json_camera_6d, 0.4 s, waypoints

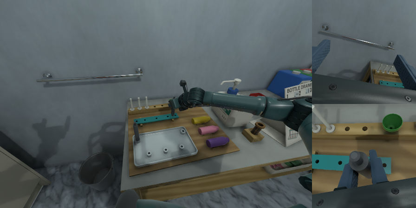R 94 3 640, -33 15 93, 89 -27 36, 20. L -368 -88 102, -10 -44 89, 99 -12 5, 110. Base. Head -12 36. Camera 514, 0 -81 -59
{"right": {"position": [0.094, 0.003, 0.640], "rotation": [-0.310, -0.949, 0.048, 0.893, -0.274, 0.356], "gripper": 0.020}, "left": {"position": [-0.368, -0.088, 0.102], "rotation": [-0.082, -0.888, -0.452, 0.992, -0.117, 0.049], "gripper": 0.110}, "base": [0.000, 0.000, 0.000], "head": [-0.208, 0.630]}

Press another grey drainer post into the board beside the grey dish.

{"right": {"position": [0.129, 0.053, 0.578], "rotation": [-0.378, -0.925, 0.037, 0.840, -0.326, 0.434], "gripper": 0.000}, "left": {"position": [-0.368, -0.088, 0.102], "rotation": [-0.082, -0.889, -0.451, 0.992, -0.117, 0.050], "gripper": 0.110}, "base": [0.000, 0.000, 0.000], "head": [-0.208, 0.630]}
